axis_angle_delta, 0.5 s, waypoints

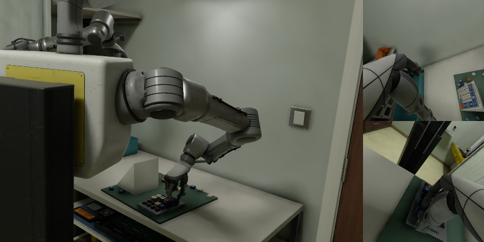R 528 -147 42, -1 0 -100, -87 49 0, 4, tips 17 37 122, 19 65 124, 7 48 70, -11 46 62. L 590 159 493, 0 0 -100, -100 0 0, 104, tips 9 10 133, 25 -112 135, 6 -113 135, -11 -113 131. Base. Camera -667 -537 621, 93 30 -20, 32 -94 7

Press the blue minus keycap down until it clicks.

right position: 0.0 0.0 -0.1; gripper: 0.9; thumb: -0.1 -0.4 0.0; index: -0.1 0.3 0.0; middle: 0.0 0.0 0.7; ring: 0.0 -0.2 0.7
left position: 0.0 0.0 0.0
base: 0.1 0.0 0.0
